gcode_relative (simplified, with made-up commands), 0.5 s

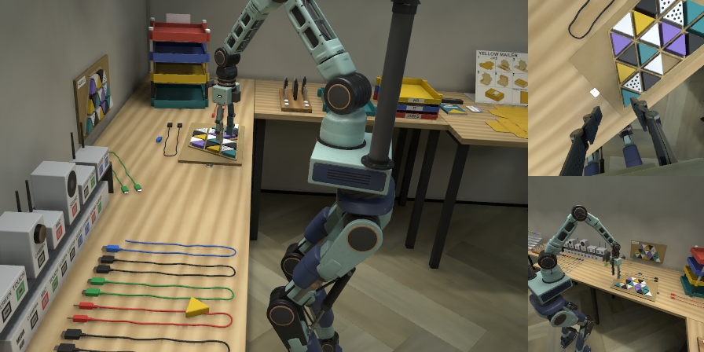R 459 -235 117, 0 -1 -100, -22 -97 1, 64. Base. Camera -25 1461 788, 17 -89 -43, -97 -22 7

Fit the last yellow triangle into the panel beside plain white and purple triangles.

G91 G1 X-23.4 Y108.3 Z36.3 A0.2 B0.7 C6.2 S63.7
